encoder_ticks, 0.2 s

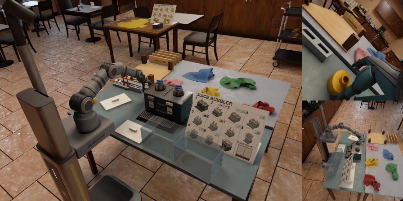R joints -6 63 -1 62 -6 18 11, 686 61 83, 0 1 -100, 100 0 0, 75, tips 12 -4 105, 18 83 106, 3 83 105. Torso joints 574. Base. Camera -487 -956 1005, 64 53 -55, 60 -79 -7
1983,2769,2034,2750,1979,2255,2171,75,12,-4,105,18,83,106,3,83,105,574,0,0,2048

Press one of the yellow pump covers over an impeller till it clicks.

1982,2773,2034,2745,1979,2256,2172,75,12,-4,105,18,83,106,3,83,105,574,0,0,2048
